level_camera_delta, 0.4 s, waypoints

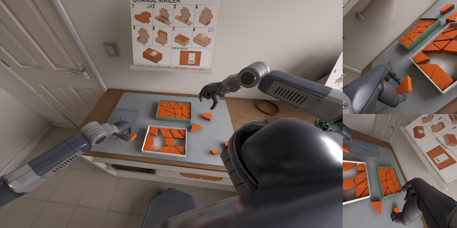R 176 403 406, 0 100 0, -61 0 80, 36, tips 15 11 124, 15 82 125, 6 44 74, -10 40 66, -22 39 60. L -238 568 318, 0 100 0, -21 0 -98, 13, tips 15 -26 124, 15 -62 125, 6 -45 62, -10 -42 56, -22 -41 51. Base. Head -27 50. Camera 668, 0 77 64, 100 0 0

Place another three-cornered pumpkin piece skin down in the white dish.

R500500500500500500499t500500500i500500500m500500500r500500500l500500499 L570500521500557500487t501488497i502513496m500500500r500501500l500500500 B500500500
